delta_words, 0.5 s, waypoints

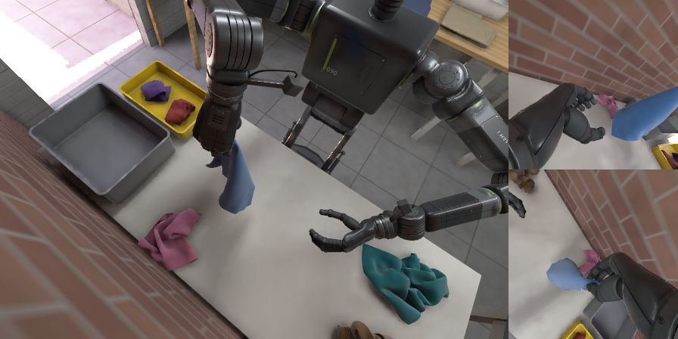R -26 460 282, 1 93 36, -29 35 -89, 0, tips 17 44 123, 22 57 125, 5 53 124, -12 50 122, -27 52 110. L 223 651 150, -80 36 48, 51 0 86, 50, tips 15 -14 125, 22 -79 126, 4 -79 126, -13 -80 122, -27 -82 109. Base. Camera 892, 6 90 42, 100 -7 0

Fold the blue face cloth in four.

R right 5 down 3 near 2 tipaway 2 ccw 12 tipright 2t503528485i497482492m500494497r500500500l500500500 L right 0 open 1t500500500i500500500m500501500r500500500l500500500 B500500500
